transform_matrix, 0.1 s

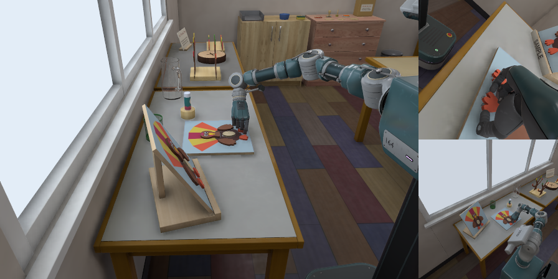R 373 -553 12, -2 0 -100, 12 99 0, 22, tips 16 21 107, 17 71 108, 6 45 62, -10 43 56, -22 42 51. Base. Camera 693 604 685, -12 -85 -51, -99 15 -1
matrix: -0.992 0.121 -0.017 0.373 0.121 0.993 0.001 -0.553 0.017 -0.001 -1.000 0.012; gripper: 0.022; thumb: 0.016 0.021 0.107; index: 0.017 0.071 0.108; middle: 0.006 0.045 0.062; ring: -0.010 0.043 0.056; little: -0.022 0.042 0.051
base: 0.000 0.000 0.000

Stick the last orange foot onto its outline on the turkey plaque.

matrix: -0.992 0.121 -0.017 0.374 0.121 0.993 0.001 -0.553 0.017 -0.001 -1.000 0.030; gripper: 0.023; thumb: 0.016 0.021 0.106; index: 0.017 0.070 0.108; little: -0.021 0.041 0.051
